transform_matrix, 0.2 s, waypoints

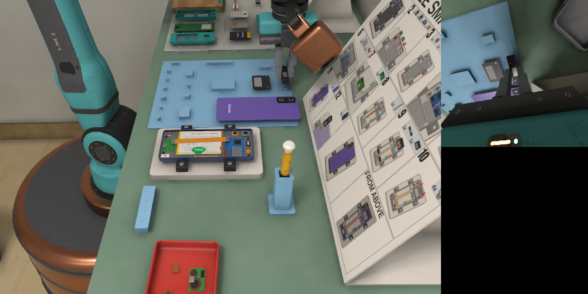R 507 54 899, 0 0 -100, 93 36 0, 15. Camera 679 -702 1364, -30 69 -66, 93 37 -3
matrix: -0.356 0.934 0.004 0.507 0.934 0.356 0.001 0.054 0.000 0.004 -1.000 0.899; gripper: 0.015

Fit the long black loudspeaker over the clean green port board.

matrix: -0.356 0.934 0.004 0.500 0.934 0.356 0.001 0.040 0.000 0.004 -1.000 0.913; gripper: 0.013
